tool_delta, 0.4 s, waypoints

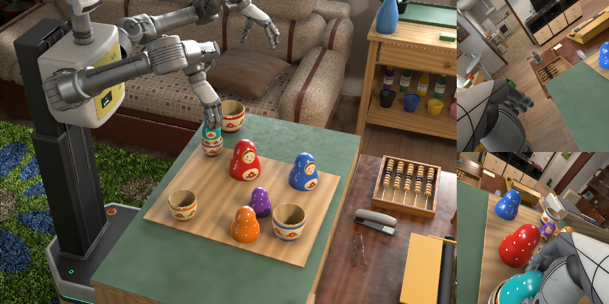R -63 1147 1675, 0 100 -2, 55 -1 -84, 39, tips 14 23 134, 26 76 136, 7 80 135, -11 72 131. L 106 982 1946, 0 100 0, -96 0 29, 104, tips 9 10 133, 25 -112 135, 6 -113 135, -11 -113 131. Base. Camera 1297, 0 61 79, 100 1 0

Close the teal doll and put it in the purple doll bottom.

R500500531500500500485t503529492i498483495m499489497 L500500500500500500500 B500500500
